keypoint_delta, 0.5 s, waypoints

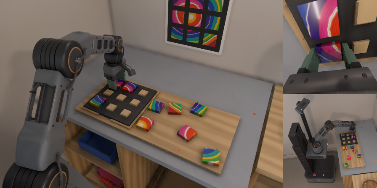R -137 597 792, 0 100 0, -51 0 -86, 57. Base. Camera 636, -3 65 76, 100 5 0

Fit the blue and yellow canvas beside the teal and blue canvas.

R526466477503499508497500492
